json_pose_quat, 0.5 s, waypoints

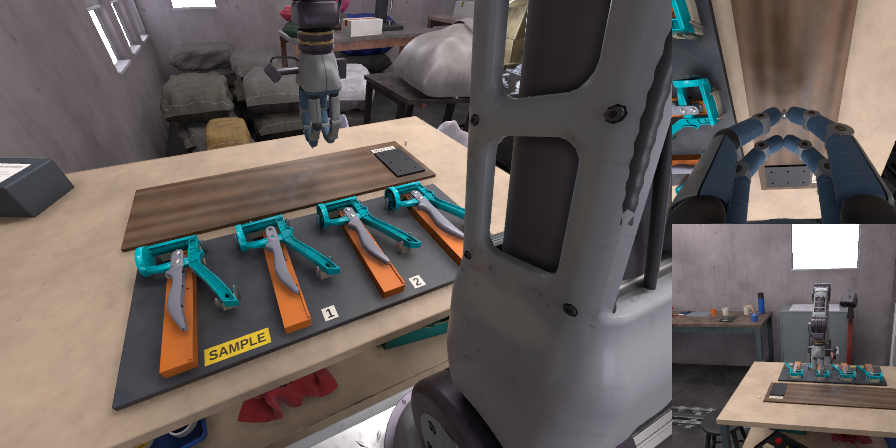R 832 -5 119, 1 0 -100, 100 -1 1, 6, tips 18 -10 147, 18 11 147, -18 6 147, -18 -8 146. Base. Head -22 42. Camera 327 159 359, 69 -27 -68, -37 -93 0
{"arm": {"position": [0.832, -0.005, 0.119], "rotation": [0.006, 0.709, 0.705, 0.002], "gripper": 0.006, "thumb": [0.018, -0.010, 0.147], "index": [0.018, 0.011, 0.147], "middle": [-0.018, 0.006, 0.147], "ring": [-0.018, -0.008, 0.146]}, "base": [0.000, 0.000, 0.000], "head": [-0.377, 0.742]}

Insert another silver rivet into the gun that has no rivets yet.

{"arm": {"position": [0.660, 0.118, 0.118], "rotation": [0.003, 0.709, 0.705, 0.002], "gripper": 0.000, "thumb": [0.018, -0.008, 0.146], "index": [0.018, 0.008, 0.146], "middle": [-0.018, 0.004, 0.146]}}
